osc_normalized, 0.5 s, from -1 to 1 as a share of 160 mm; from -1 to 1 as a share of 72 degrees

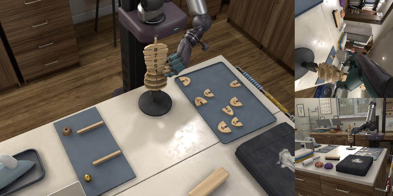R 465 -181 1086, -28 -81 -52, 94 -35 4, 35, tips 15 12 125, 16 81 126, 6 43 74, -10 41 65, -21 39 60. Base. Camera 1203 -714 1950, -56 34 -75, 51 86 1

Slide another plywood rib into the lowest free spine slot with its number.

[0.002, 0.012, -0.011, -0.022, 0.003, 0.000, 0.27, 0.000, 0.000, 0.000, 0.000, 0.000, 0.000, 0.000, 0.000, 0.000, 0.000, 0.000, 0.000, 0.000, 0.000, 0.000, 0.000, 0.000, 0.000]
